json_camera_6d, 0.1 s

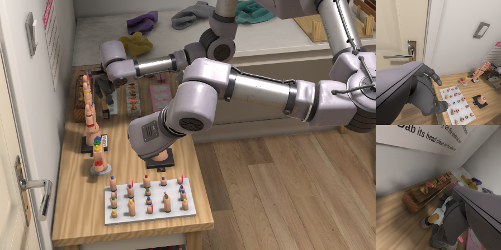R -268 -78 2043, 5 88 47, -39 -42 82, 24, tips 15 19 108, 23 74 110, 5 43 74, -11 40 66, -27 38 59. L -72 27 1307, 11 26 96, 98 -20 -6, 24, tips 15 -20 125, 23 -73 125, 5 -43 74, -11 -40 66, -27 -38 59. Base. Camera 949, -5 -88 -47
{"right": {"position": [-0.268, -0.078, 2.043], "rotation": [-0.921, 0.222, -0.319, -0.386, -0.419, 0.822], "gripper": 0.024, "thumb": [0.015, 0.019, 0.108], "index": [0.023, 0.074, 0.110], "middle": [0.005, 0.043, 0.074], "ring": [-0.011, 0.040, 0.066], "little": [-0.027, 0.038, 0.059]}, "left": {"position": [-0.072, 0.027, 1.307], "rotation": [-0.173, -0.945, 0.277, 0.979, -0.197, -0.060], "gripper": 0.024, "thumb": [0.015, -0.020, 0.125], "index": [0.023, -0.073, 0.125], "middle": [0.005, -0.043, 0.074], "ring": [-0.011, -0.040, 0.066], "little": [-0.027, -0.038, 0.059]}, "base": [0.000, 0.000, 0.000]}

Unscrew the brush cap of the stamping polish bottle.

{"right": {"position": [-0.266, -0.067, 2.050], "rotation": [-0.922, 0.220, -0.320, -0.386, -0.420, 0.822], "gripper": 0.025, "thumb": [0.015, 0.019, 0.108], "index": [0.023, 0.074, 0.110], "middle": [0.005, 0.043, 0.074], "ring": [-0.011, 0.040, 0.066], "little": [-0.027, 0.037, 0.059]}, "left": {"position": [-0.071, 0.027, 1.308], "rotation": [-0.173, -0.945, 0.276, 0.979, -0.197, -0.060], "gripper": 0.023, "thumb": [0.014, -0.019, 0.124], "index": [0.023, -0.073, 0.125], "middle": [0.005, -0.043, 0.074], "ring": [-0.011, -0.040, 0.066], "little": [-0.027, -0.038, 0.060]}, "base": [0.000, 0.000, 0.000]}
